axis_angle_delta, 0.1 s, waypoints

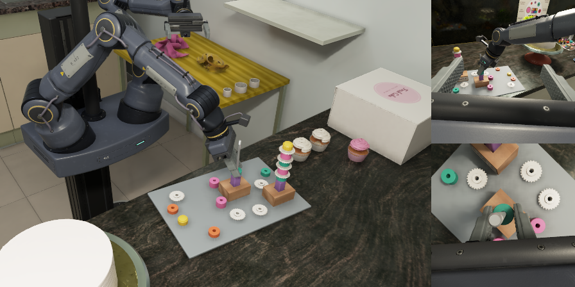R 607 87 96, 39 28 -88, 58 -81 0, 29. L 248 215 351, 82 -56 -7, -57 -82 -1, 110. Camera 1161 -596 786, -56 60 -57, 70 71 6

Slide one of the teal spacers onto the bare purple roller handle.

right position: 0.0 0.0 -0.1; rotation: -0.48 0.87 -0.11 0.1; gripper: 5.5
left position: 0.1 -0.1 0.0; rotation: 0.90 -0.44 0.03 0.1
